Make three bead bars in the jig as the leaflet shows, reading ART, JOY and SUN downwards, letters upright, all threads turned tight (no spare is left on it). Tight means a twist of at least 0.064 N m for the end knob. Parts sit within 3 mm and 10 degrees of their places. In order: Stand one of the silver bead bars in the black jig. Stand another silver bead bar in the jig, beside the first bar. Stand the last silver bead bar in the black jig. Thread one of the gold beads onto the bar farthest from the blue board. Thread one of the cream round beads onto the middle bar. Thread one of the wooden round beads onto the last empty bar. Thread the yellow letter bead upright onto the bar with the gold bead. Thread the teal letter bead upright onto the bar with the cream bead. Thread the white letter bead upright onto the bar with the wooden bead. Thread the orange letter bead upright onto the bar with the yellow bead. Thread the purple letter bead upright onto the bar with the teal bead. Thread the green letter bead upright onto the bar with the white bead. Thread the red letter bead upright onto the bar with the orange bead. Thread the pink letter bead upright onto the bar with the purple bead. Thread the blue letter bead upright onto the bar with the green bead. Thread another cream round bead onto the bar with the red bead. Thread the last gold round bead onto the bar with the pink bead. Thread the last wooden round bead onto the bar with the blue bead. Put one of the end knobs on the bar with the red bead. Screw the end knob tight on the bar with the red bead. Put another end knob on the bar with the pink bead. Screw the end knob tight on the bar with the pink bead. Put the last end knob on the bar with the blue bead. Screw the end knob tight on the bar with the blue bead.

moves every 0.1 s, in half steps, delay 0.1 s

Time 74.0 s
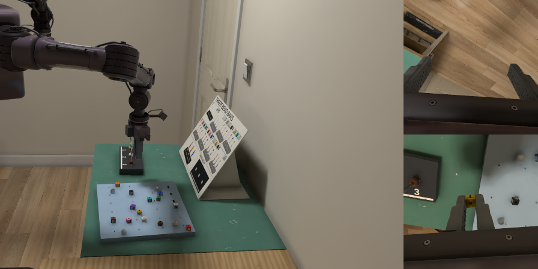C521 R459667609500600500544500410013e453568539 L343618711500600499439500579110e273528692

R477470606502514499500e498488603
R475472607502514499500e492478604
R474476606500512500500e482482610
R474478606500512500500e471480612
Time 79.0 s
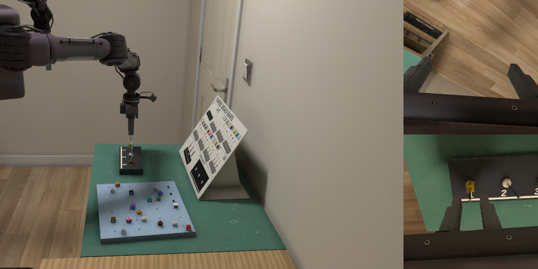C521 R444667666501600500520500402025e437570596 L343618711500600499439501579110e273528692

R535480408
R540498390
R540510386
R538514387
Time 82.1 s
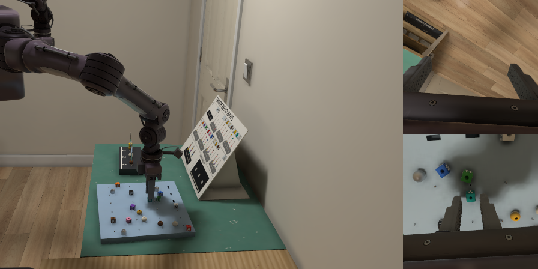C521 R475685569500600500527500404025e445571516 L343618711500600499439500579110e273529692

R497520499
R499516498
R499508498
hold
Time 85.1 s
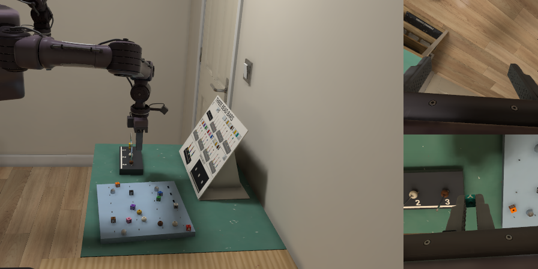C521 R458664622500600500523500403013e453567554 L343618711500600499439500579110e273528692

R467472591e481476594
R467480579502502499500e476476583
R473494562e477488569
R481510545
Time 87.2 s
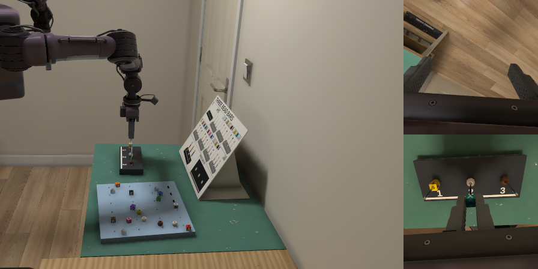C521 R447666649500600500521500402013e446566581 L343618711500600499439500579110e273528692

R498540497
R498550497
R501552497
R499542498
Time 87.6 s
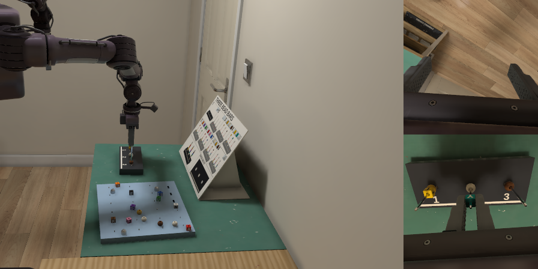C521 R447675649500600500521500402013e445571583 L343618711500600499439500579110e273528692

R498528497
R500514496
hold
hold
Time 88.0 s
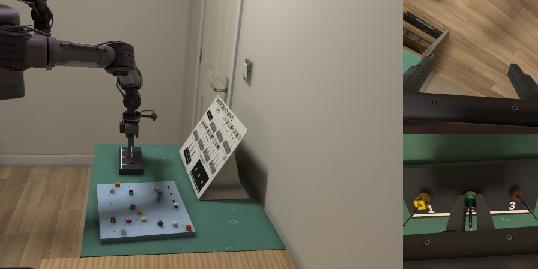C521 R447682649500600500521500402013e444575584 L343618711500600499439500579110e273528692

hold
R501498497500500500512
hold
hold
hold
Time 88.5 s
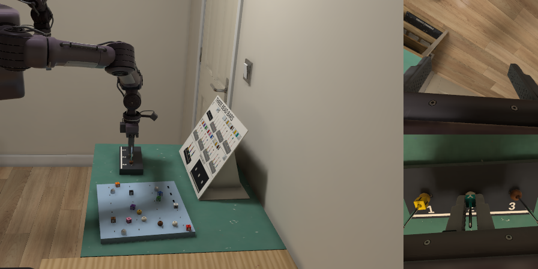C521 R447682649500600500521500402013e444575584 L343618711500600499439500579110e273528692

hold
hold
R498486497
R498464497
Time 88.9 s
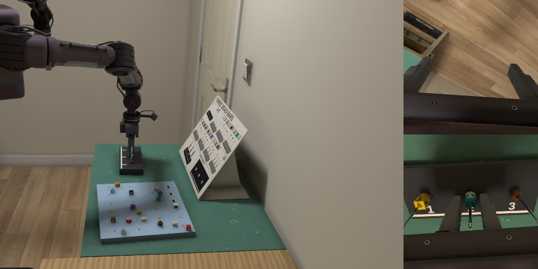C521 R447682649500600500521500402025e444575584 L343618711500600499439500579110e273528692

R501440497
R499420498e507452493
R507422484
R518440461
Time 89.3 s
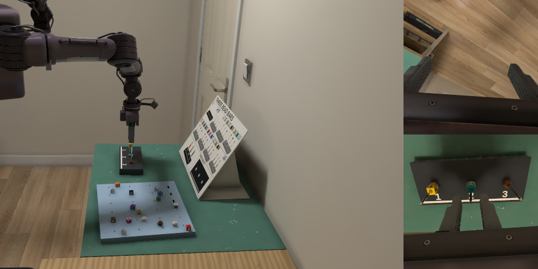C521 R447668649500600501521500402025e446568582 L343618711500600499439500579110e273528692

R533466435500502500500
R548490411
R554506398498502501500
R555516395
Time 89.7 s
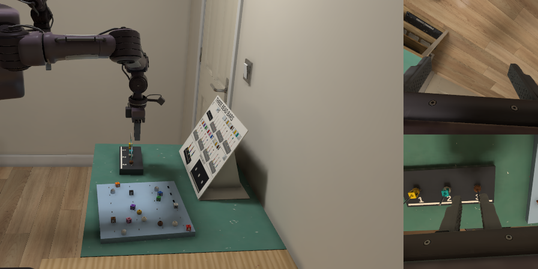C521 R456662634500600500520500402025e451562568 L343618711500600499439501579110e273528692

R556520397500502500500e507500425
R553522399
R553522399500502500500
R553524396
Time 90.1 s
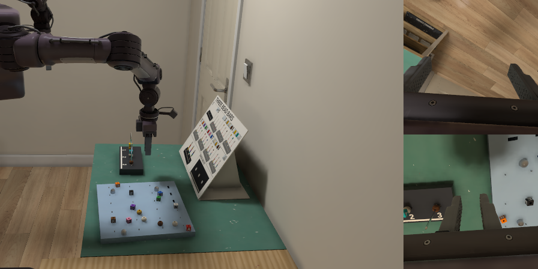C521 R469667611500600500519500402025e453562549 L343618711500600499439501579110e273528692

R555524395500502500500
R554524398
R554524398500502500500
R554522398
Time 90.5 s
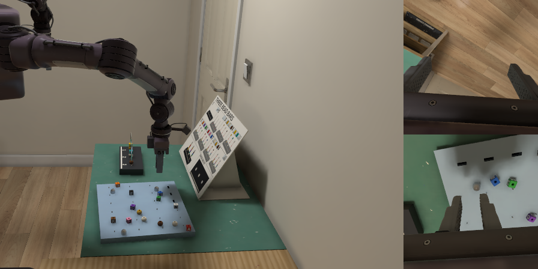C521 R481672589500600500517500402025e452564534 L343618711500600499439500579110e273528692

R552520402
R547520409
R541524425e492524479 Le506498501
R530530442499502498500e496530490
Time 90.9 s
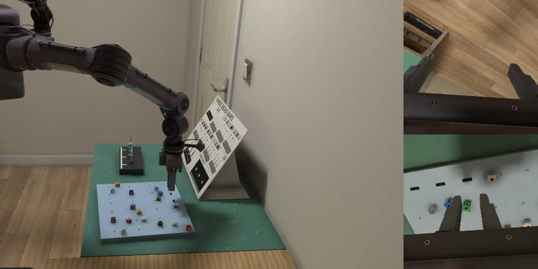C521 R493677568500600500517500401025e449567524 L343618711500600499439500579110e273528692

R518530461
R508524483
R502516496
R497506499
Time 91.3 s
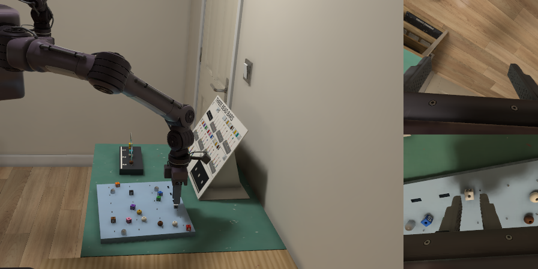C521 R497684561500600500516500401025e448571523 L343618711500600500439500579110e273528692

hold
hold
hold
hold
hold
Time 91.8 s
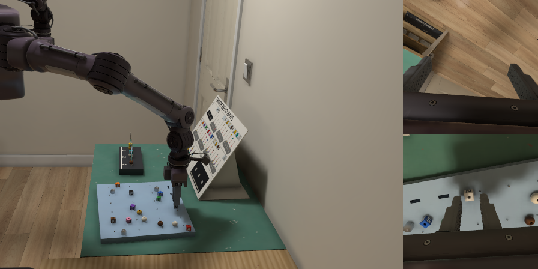C521 R497684561500600500516500401025e448572523 L343618711500600499439500579110e273528692

R498498501
R497498502
hold
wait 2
R500508500500496500500
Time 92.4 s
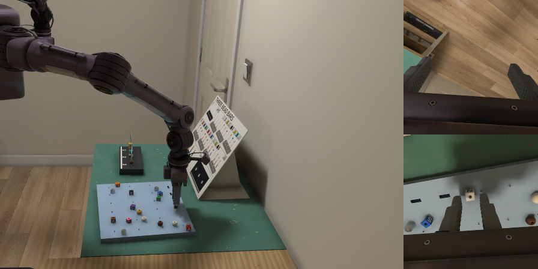C521 R497684562500600500516500401025e448572524 L343618711500600499439500579110e273528692

R500518500500494500500
R498520501
R497516499
R497508499
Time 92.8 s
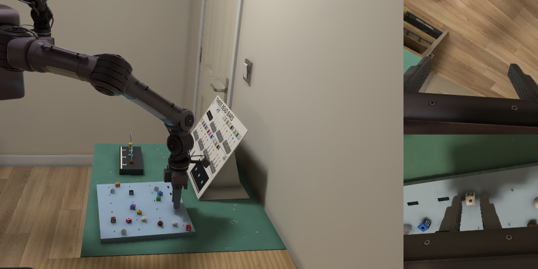C521 R497688562500600500519500402025e449573525 L343618711500600499439500579110e273528692

hold
hold
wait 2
R499498498500500500475
hold
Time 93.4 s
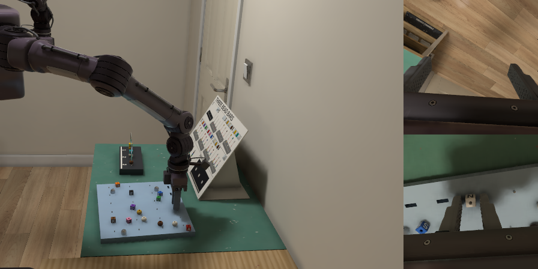C521 R497689562500600500519500402025e449574526 L343618711500600499439500579110e273528692

hold
hold
hold
hold
R497486502
